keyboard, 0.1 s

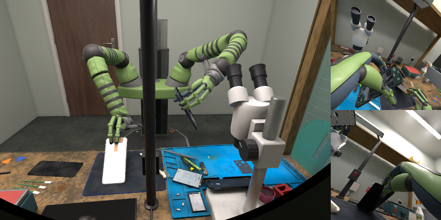R -172 368 558, 5 25 -97, -6 -97 -26, 0, tips 15 36 146, 24 48 143, 5 51 143. L 56 234 623, -82 53 -22, -17 14 98, 79, tips 14 5 146, 23 -89 144, 6 -90 144. Camera 440, 1 39 92, 100 -1 0

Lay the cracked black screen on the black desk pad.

R> f6 w3 L> x15
